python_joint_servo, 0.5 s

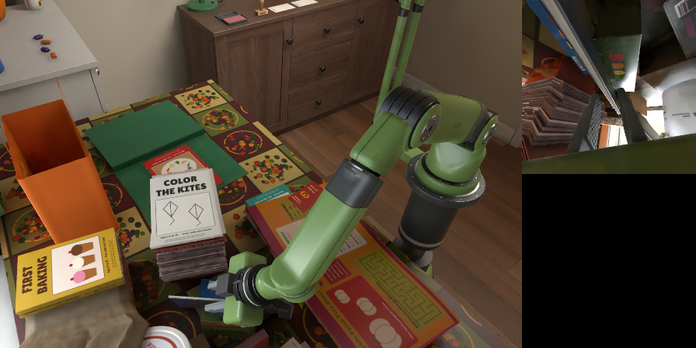R joints -9 58 79 -75 50 74, 575 -55 92, 35 -56 -75, 58 76 -29, 28. Camera 697 304 750, -40 -61 -68, -84 55 0
arm.servo_j([-0.154, 1.009, 1.380, -1.313, 0.880, 1.298])
arm.gripper.move(0.028)

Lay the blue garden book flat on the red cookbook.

arm.servo_j([-0.156, 1.008, 1.384, -1.315, 0.879, 1.303])
arm.gripper.move(0.000)
